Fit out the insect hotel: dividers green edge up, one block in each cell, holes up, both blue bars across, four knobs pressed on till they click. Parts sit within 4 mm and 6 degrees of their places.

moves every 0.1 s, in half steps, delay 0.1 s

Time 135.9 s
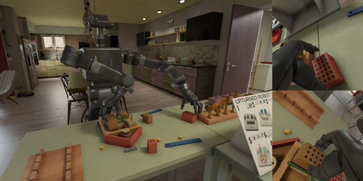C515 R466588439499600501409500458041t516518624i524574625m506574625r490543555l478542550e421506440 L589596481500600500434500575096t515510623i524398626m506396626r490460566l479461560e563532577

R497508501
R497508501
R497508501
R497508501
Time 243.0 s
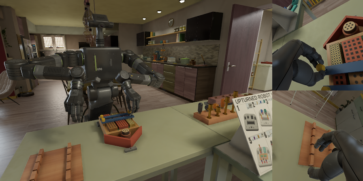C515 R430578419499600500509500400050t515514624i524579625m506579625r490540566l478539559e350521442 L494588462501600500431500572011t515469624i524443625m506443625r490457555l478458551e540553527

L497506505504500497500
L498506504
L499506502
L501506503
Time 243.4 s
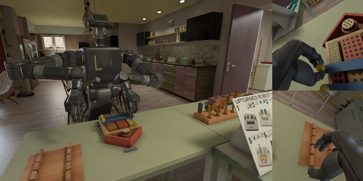C515 R430578419499600500508500400050t515514624i524579625m506579625r490540566l478539559e350521442 L494590462502600503431500572011t515469624i524443625m506443625r490457555l478458551e539553526

L501508503
L501508503
L501508503
L501506503
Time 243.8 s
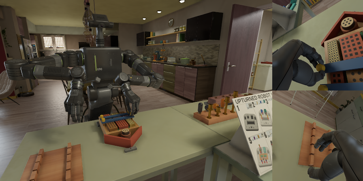C515 R430578419499600500509500400050t515514624i524579625m506579625r490540566l478539559e350521442 L494592462502600503431500572011t515469624i524443625m506443625r490457555l478458551e539554526

hold
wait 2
Lt501494499i499504499m500502499
L501500503t500499500i500501500m500501500
Lt500501500i500499500m500499500
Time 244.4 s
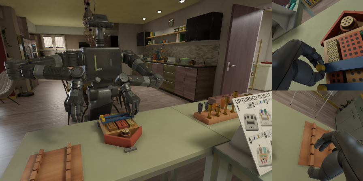C515 R430578419499600500509500400050t515514624i524579625m506579625r490540566l478539559e350521442 L494593463502600502431500572011t515469624i524443625m506443625r490457555l478458551e538554527

Lt500501500i500498500m500498500
L501496503t500502500i500498500m500497500
L501492503t500502500i500497500m500497500
L501482503t500506500i500491500m500491500r500501504l500501503
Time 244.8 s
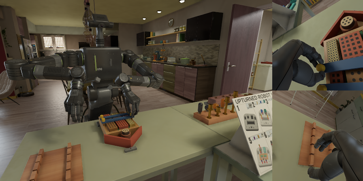C515 R430578419499600500509500400050t515514624i524579625m506579625r490540566l478539559e350521442 L494593463502600503431500572016t515471625i524441625m506441625r490457555l478458551e538554527

L501474503t500504500
L505474498t500502500r500502507l501502506
L510480494499500502500r500501504l500501503
L515490488497500501500i500499500
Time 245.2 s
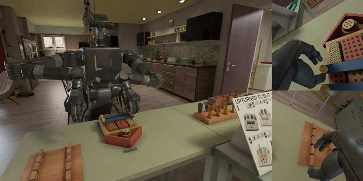C515 R430578419499600500509500400050t515514624i524579625m506579625r490540566l478539559e350521442 L494589462502600502431500572029t514476625i524432625m506432625r490459560l478460554e539553526

L519496485496500503500r500500502l500500502
L517500488r500501503
L509504496497500501500r500500502e507494504
L504508500r500500502l500500502
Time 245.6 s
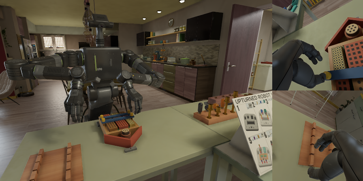C515 R430578419499600500509500400050t515514624i524579625m506579625r490540566l478539559e350521442 L497588459500600501431500572029t514476625i524431625m506432625r490460564l478460557e540552527

L502510501
L501514503l501500501
L500520504t501500500
L502524505
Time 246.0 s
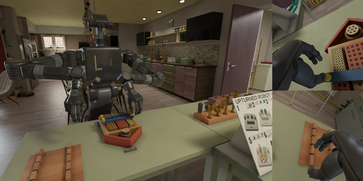C515 R430578420499600499509499400050t515514624i524579625m506579625r490540566l478539559e350521442 L497589459500600500431500572029t515475624i524431625m506432625r490460566l478460559e541552527

L503528504t501500500l500501500
L503530504
L503532504t502500501
hold
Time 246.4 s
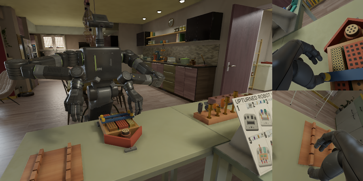C515 R430578420499600499509499400050t515514624i524579625m506579625r490540566l478539559e350521442 L497589459499600499431500572028t514475623i524431625m506432625r490460566l479461559e541552527

hold
L504522504t503501502
L504512504
L504502502t503502502
L501494503
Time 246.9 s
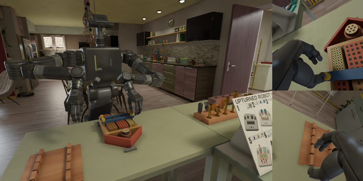C515 R430578420499600499509499400050t515514624i524579625m506579625r490540566l478539559e350521442 L497589459499600500431499572028t515474624i524431625m506432625r490460566l479461559e541552527

L496492509
L489490512501500498500t501501500
L484496519504500497500t499500499
L481500520t498499499
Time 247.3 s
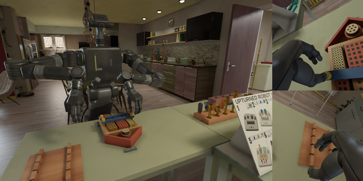C515 R430578419499600500509500400050t515514624i524579625m506579625r490540566l478539559e350521442 L497588460500600501431500572029t517476625i524431625m506432625r490460566l479461559e540552527

L487510516501500498500
L496518509501500498500
L497522505
L498518504e500502500
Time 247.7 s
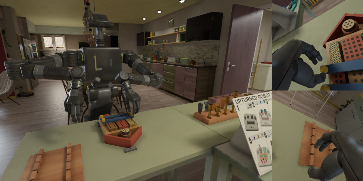C515 R430578419499600499509500400050t515514624i524579625m506579625r490540566l478539559e350521442 L494590462502600502431500572029t515475625i524431625m506432625r490460566l479461559e539554526

L501510503
hold
hold
hold
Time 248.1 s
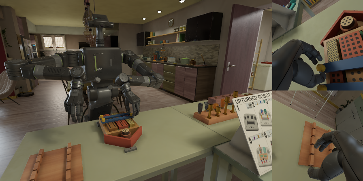C515 R430578419499600500509500400050t515514624i524579625m506579625r490540566l478539559e350521442 L494593463502600503431499572029t515475624i524431625m506432625r490460566l479461559e539554526

Lt500495500i500505500m500504500
L501500503
Lt500495500i500505500m500504500
Lt500495500i500505500m500504500
Lt500498500i500505500m500504500
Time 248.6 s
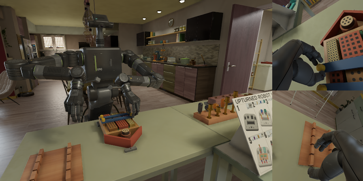C515 R430578419499600500509500400050t515514624i524579625m506579625r490540566l478539559e350521442 L494593463502600503431499572019t515470625i524437625m506436625r490460566l479461559e539554526

Lt500501500i500505500m500504500
Li500505500m500504500
L502496501i500502500m500504500
L501494503i499500499m500505500
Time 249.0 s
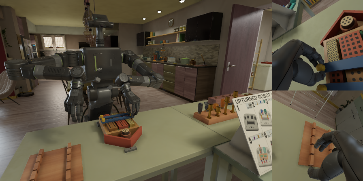C515 R430578419499600500509500400050t515514624i524579625m506579625r490540566l478539559e350521442 L494593463502600503431499572015t515471625i524442626m506441625r490460566l479461559e539554526

Lm500505500
Lt500495499i499503499m500501499
Lt500490498i499506499m500503498r500500498l500499499
Lt501490497m500503497r500500497l501500497
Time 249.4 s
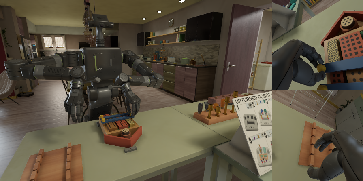C515 R430578419499600500509500400050t515514624i524579625m506579625r490540566l478539559e350521442 L494592463502600503431499572014t515471625i523442625m506442626r490460566l479461559e539554526

Li499506499m500504498l501500497
Li499506498r500500497l501500497
L501496503t500492498r500500497
Ll500500498
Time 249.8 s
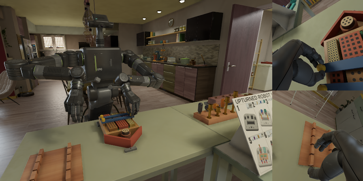C515 R430578419499600500509500400050t515514624i524579625m506579625r490540566l478539559e350521442 L494592463502600503431499572012t515469624i524442626m506442625r491460562l479461556e539554526

L501494503r499500497l500500498
Lt501490498i499506498l500499498
Lt501489497i499507498m499504498r500499497l500499498
Lt501488497m499505498l500499498
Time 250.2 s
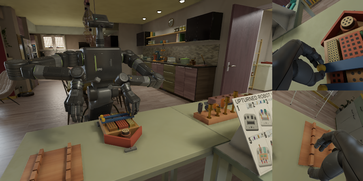C515 R430578419499600500509500400050t515514624i524579625m506579625r490540566l478539559e350521442 L494592463502600503431499572012t515469624i524442626m506442625r490460559l479460553e539554526

Lr500499498
Li498508497r500499499l500499499
Lt501491498i499506498m500503499
Lt500497499i500502499m500501499
L501498503t500501500i500499500m500499500r500501501l500501501
Li500498500m500498500
Lt500501500i500498500m500498500
L501496503t500502500i500497500m500497500
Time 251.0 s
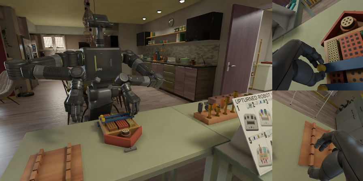C515 R430578419499600500508500400050t515514624i524579625m506579625r490540566l478539559e350521442 L494592463502600503431500572015t515471625i524441626m506442625r491459558l478460552e539554526

L501492503t500505500i500493500m500493500r500500501l501500501
L501484503t500510500i499488500m500488500r500500503l500500502
L503474504t500514500i499484500m500484500r500501504l501501505
L518454509500498500500i500487500m500486500r500502503
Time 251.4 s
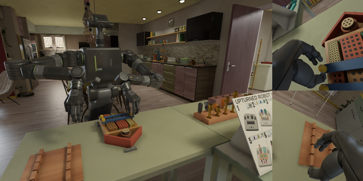C515 R430578419499600500509500400050t515514624i524579625m506579625r490540566l478539559e350521442 L494590463502600503431499572032t515478625i524431626m506432625r491460560l478460554e539553526

L540440518499494502500t500505499r500500502l500501504
L567444527499490502500m501497500r500500502l500500502
L588458535497488501500l500500502e554470557
L597476538497486501500r500500502e556472571
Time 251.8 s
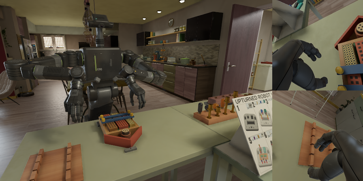C515 R430578419499600500509500400050t515514624i524579625m506579625r490540566l478539559e350521442 L503580466501600502427499569050t515486624i524421626m506421625r491461563l479461558e544549529

L597490538497486501500e549478576
L591498537500486500500r500500502e542482577
L586498534498488499500r499499501
L565498526498490499500r499499501
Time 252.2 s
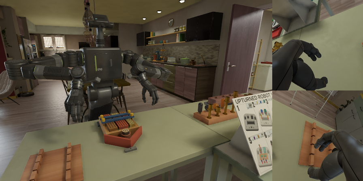C515 R430578420499600499509500400050t515514624i524579625m506579625r490540566l478539559e350521442 L523578474501600501421500561050t515486624i524421626m507421625r491461565l479461559e555544544

L538500517
L514498507500498500500
L505498503
hold
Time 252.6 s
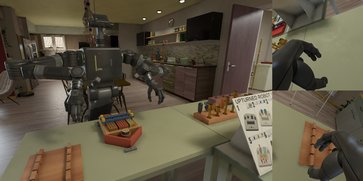C515 R430578420499600499508500400050t515514624i524579625m506579625r490540566l478539559e350521442 L531578476501600500419500559050t515486624i524421626m507421625r490460566l479461559e558542553

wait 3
L497498501
hold
hold
L499498502
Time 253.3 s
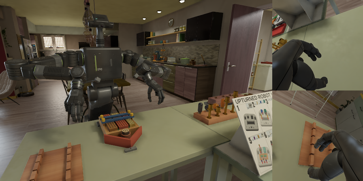C515 R430578420499600499509500400050t515514624i524579625m506579625r490540566l478539559e350521442 L530578476501600500419500558050t515486624i524421626m507421625r490460566l479461559e558542553

hold
hold
hold
hold
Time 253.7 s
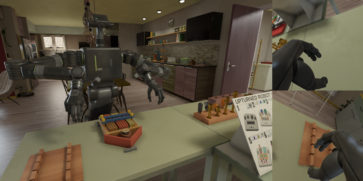C515 R430578420499600499509500400050t515514624i524579625m506579625r490540566l478539559e350521442 L530578476501600500419500558050t515486624i524421626m507421625r490460566l479461559e558542553

hold
hold
hold
hold
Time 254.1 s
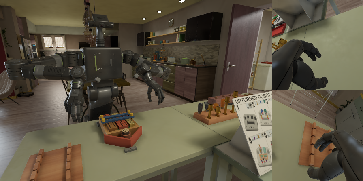C515 R430578420499600499509500400050t515514624i524579625m506579625r490540566l478539559e350521442 L530578476501600500419500558050t515486624i524421626m507421625r490460566l479461559e558542553

done
